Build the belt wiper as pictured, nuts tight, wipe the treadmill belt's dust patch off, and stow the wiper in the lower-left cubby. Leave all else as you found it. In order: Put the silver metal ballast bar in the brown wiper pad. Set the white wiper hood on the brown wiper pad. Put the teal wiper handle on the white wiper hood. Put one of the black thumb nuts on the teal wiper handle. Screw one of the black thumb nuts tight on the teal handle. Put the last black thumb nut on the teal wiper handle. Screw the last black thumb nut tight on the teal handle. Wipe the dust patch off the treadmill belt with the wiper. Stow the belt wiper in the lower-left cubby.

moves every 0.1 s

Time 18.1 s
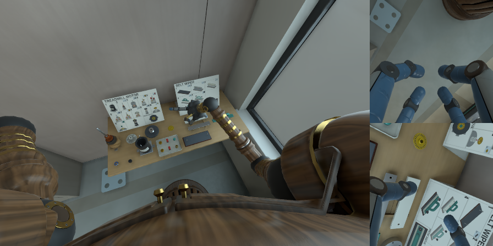C558 R504686387462584538508462592074t500453679i644500660m500547679r356500660e598661288 L354655198500600500598500518040t500530679i530500679m500471679r470500679e350591300 E490558

R498519462489488490500e524480526
R502518463490488489500e521480526
R506517464490490489500e519480525
R510515466490491489500e516479525
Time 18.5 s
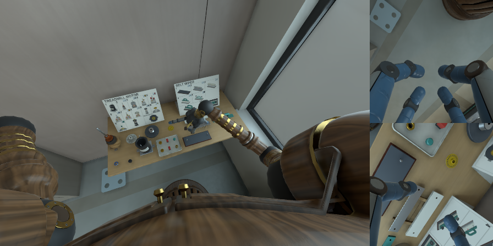C558 R506694371473594521488475596074t500453679i644500660m500547679r356500660e608653297 L354655198500600500598500518040t500530679i530500679m500471679r470500679e350591300 E490558

R513513468491491488500e514479524
R515512471492492489500e512481523
R516510474492493490500e510482521
R518507478493494490500e508483519
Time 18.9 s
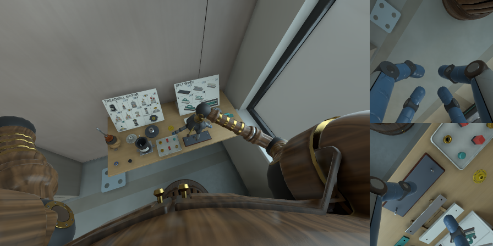C558 R513700359487599508474489596074t500453679i644500660m500547679r356500660e614645306 L354655197500600500598500518040t500530679i530500679m500471679r470500679e350592300 E490558

R517505481494495491500e506485517
R515505484495496492500e504488514
R513503488496497494500e503489512
R510502491497497495500e502491510
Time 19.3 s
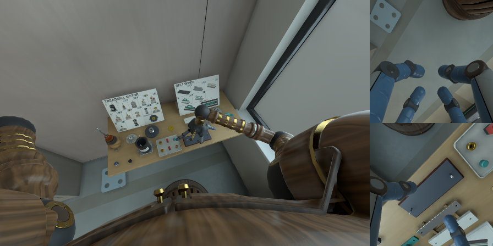C558 R519702352498600502468498595074t500453679i644500660m500547679r356500660e617639311 L354655197500600500598500518040t500530679i530500679m500471679r470500679e350591300 E490558

R507501494498498497500e500495507
R504500496e500497504
R503500498499500499500e499499503
hold
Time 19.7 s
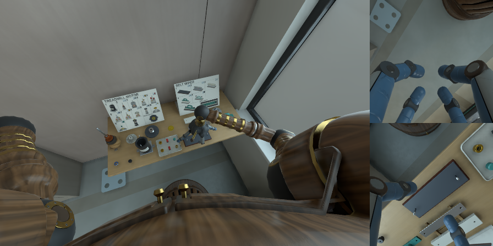C558 R520702351500600500466500594074t500453679i644500660m500547679r356500660e617637313 L354655197500600500598500518040t500530679i530500679m500471679r470500679e350591300 E490558

hold
hold
hold
R502506512t500504500i502500498m500496500r498500498
R504512525t500509500m500490500
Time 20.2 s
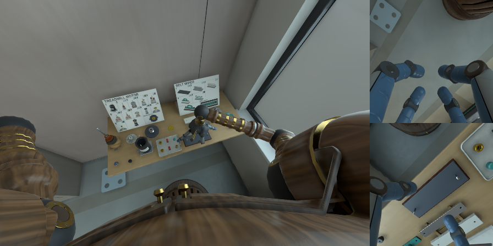C558 R521703353500600500467500594072t500454679i643500660m500546679r356500660e617637314 L354655198500600500598500518040t500530679i530500679m500471679r470500679e350591300 E490558

R507517535500501500500t500512500m500488500
R508520541t500505498i502500498m500491497r498500498
R508522542t500501500i503500497m500498500r497500497
R507521541501501501500t500502499m500497499e490496515
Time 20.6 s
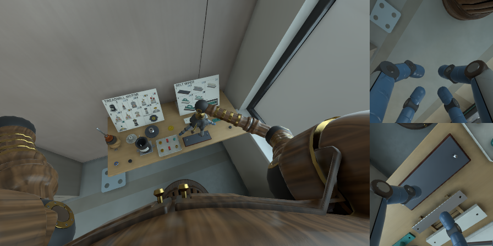C558 R523712370501600499467501595052t500463678i642500661m500535678r358500661e613637318 L354655197500600500598500518040t500530679i530500679m500471679r470500679e350591300 E490558

R506517536t500510497i501500499m500487495r499500499
R505512528t500500501i504500496m500499501r496500496
R504507515t500500501m500498500r496500496
Rt500506498i502500498m500491497r499500499
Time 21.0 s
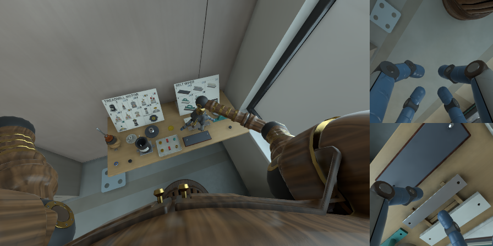C558 R525718382500600499468501595043t500467678i641500662m500530677r359500662e609635323 L354654197500600500598500518040t500530679i530500679m500471679r470500679e350591299 E490558

Rt500500501i505500496m500503502r497500497
Rm500506502r497500497
Ri505500496r497500497
Ri504500496m500504501r497500497
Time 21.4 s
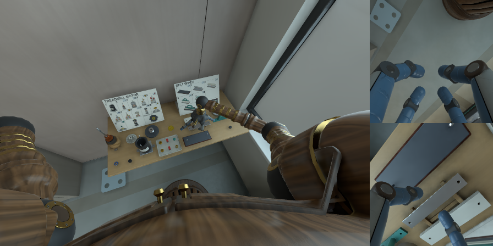C558 R525718383500600500468500595047t500467679i644500660m500533678r361500664e610635323 L354655197500600500598500518040t500530679i530500679m500471679r470500679e350591300 E490558

R503504504r497500497
R508512513
R511519520i501500499r495500496
R513523522r494500495
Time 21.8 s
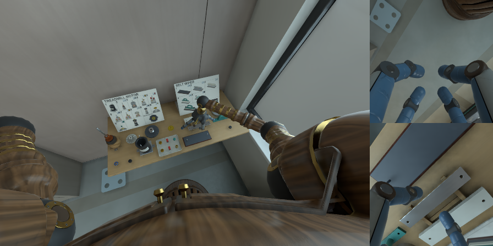C558 R528723388500600499468501595048t500466679i646500657m500534679r363500665e608635324 L354655197500600500598500518040t500530679i530500679m500471679r470500679e350591300 E490558

R510523518
R506522510r495500496e492501504
R503520503r495500496
R502519500r495500496
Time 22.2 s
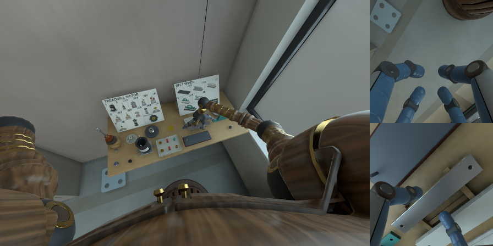C558 R530732393500600499468501595048t500466679i646500657m500534679r358500662e604636325 L354655197500600500598500518040t500530679i530500679m500471679r470500679e350591299 E490558

R501515499r497500497
R501507499
hold
hold
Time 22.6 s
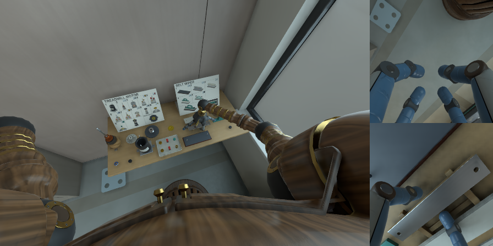C558 R530737394500600500468500595048t500466679i646500657m500534679r354500658e603638324 L354655197500600500598500518040t500530679i530500679m500471679r470500679e350591299 E490558

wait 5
Rt500506500m500495500
hold
R501499499t500506500m500495500
Rt500506500m500495500
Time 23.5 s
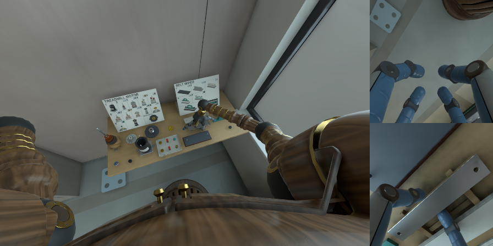C558 R530737394500600500468500595038t500472679i646500657m500530679r354500658e603638324 L354655197500600500598500518040t500530679i530500679m500471679r470500679e350591299 E490558

Rt500506500m500495500
Rt500501500m500498500
Rt500506497i498500502m500492496r502500502
Rt500511493i493500506m500484491r508500506
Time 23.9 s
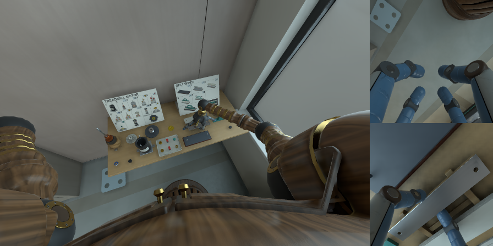C558 R530737394500600500468500595034t500474680i646500657m500528679r355500658e603638324 L354655197500600500598500518040t500530679i530500679m500471679r470500679e350591299 E490558

Rt500515491i492500506m500479488
Ri492500506m500480489r508500506
Rt500515493i492500506m500480490r508500506
Ri492500505r508500505
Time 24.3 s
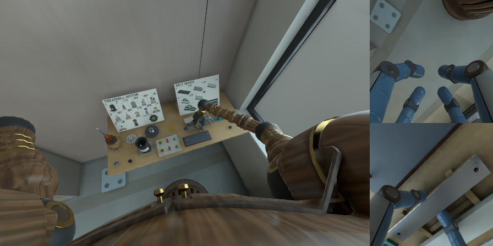C558 R530737394500600500468500595032t500475679i635500666m500527678r366500667e603638324 L354655197500600500598500518040t500530679i530500679m500471679r470500679e350591299 E490558

Ri492500505r508500505
Ri492500505r508500505
Ri492500505r508500505
R500492500i492500504r508500504
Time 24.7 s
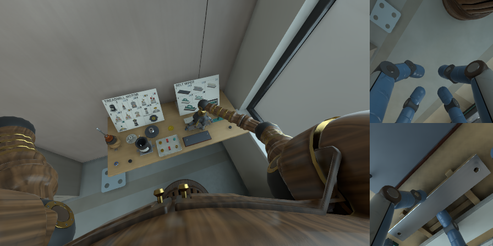C558 R530737394500600500468500595032t500475679i625500672m500527679r376500673e603638324 L354655197500600500598500518040t500530679i530500679m500471679r470500679e350591299 E490558

R501480500i492500504r509500504
R500469497i493500504m500479489r507500504
R499462492e510489504
R494468482i496500502e509493500
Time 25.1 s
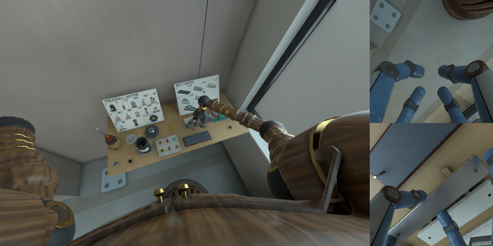C558 R530724391500600500468500595032t500476679i618500676m500527679r383500677e607635324 L354655197500600500598500518040t500530679i530500679m500471679r470500679e350592299 E490558

R489482469e506502493
R484495459e503510488
R484500457e501512486
R486502461499501500500e499510487
